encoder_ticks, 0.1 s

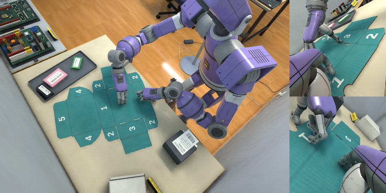R joints 63 27 -42 87 72 -74 -55, 510 -55 14, 11 2 -99, 4 100 3, 96, tips 15 -13 123, 21 106 124, 4 107 125, -13 107 122. L joints 31 28 -45 130 6 -71 28, 385 14 3, 15 -9 -99, -86 48 -17, 31, tips 17 -15 108, 16 -77 107, 6 -44 74, -10 -40 66. Torso joints 454. Base. Camera 667 467 960, -26 -42 -87, -93 35 10
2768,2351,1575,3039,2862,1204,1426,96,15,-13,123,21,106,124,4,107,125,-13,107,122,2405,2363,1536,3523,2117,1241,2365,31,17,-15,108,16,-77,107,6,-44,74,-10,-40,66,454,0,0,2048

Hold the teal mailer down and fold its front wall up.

2758,2345,1571,3010,2872,1210,1398,89,18,4,127,21,106,124,8,98,127,-13,107,122,2418,2360,1539,3517,2125,1241,2359,15,11,-22,104,17,-77,107,6,-43,74,-11,-40,66,453,0,0,2048
